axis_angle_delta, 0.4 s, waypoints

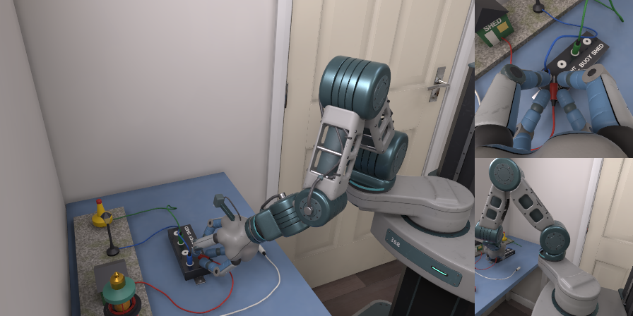R 549 -264 65, 42 -63 -65, -84 0 -54, 20, tips 0 -20 156, 20 0 156, 0 19 156, -20 0 157. Camera 881 338 699, -50 -72 -48, -82 57 1

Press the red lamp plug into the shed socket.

position: -0.1 -0.1 -1.1; rotation: 0.00 0.02 1.00 0.5; gripper: 1.9; thumb: 0.0 0.0 0.0; index: 0.1 0.0 0.1; middle: 0.0 -0.2 -0.1; ring: 0.1 0.0 -0.1
